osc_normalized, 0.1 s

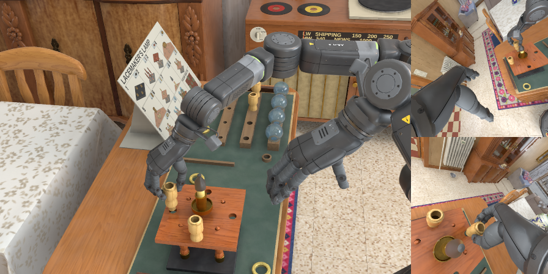R 641 0 208, -1 0 -100, 93 38 0, 25, tips 15 25 124, 24 65 126, 6 65 125, -10 43 56, -22 42 51. L 380 245 432, 0 0 -100, -100 0 0, 96, tips 15 12 123, 21 -106 124, 4 -106 125, -13 -107 122, -28 -104 102. Base. Camera 545 818 994, 0 -79 -61, -100 4 -6

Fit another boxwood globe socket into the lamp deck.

[0.002, 0.003, 0.001, 0.000, 0.000, 0.000, 0.78, 0.000, 0.000, 0.000, 0.000, 0.000, 0.000, 0.000, 0.000, 0.000, 0.000, 0.000, 0.000, 0.000, 0.000, 0.000, 0.000, 0.000, 0.000, 0.000, 0.000, 0.000, -1.00, 0.000, 0.000, 0.000, 0.000, 0.000, 0.000, 0.000, 0.000, 0.000, 0.000, 0.000, 0.000, 0.000, 0.000, 0.000, 0.000, 0.000, 0.000]
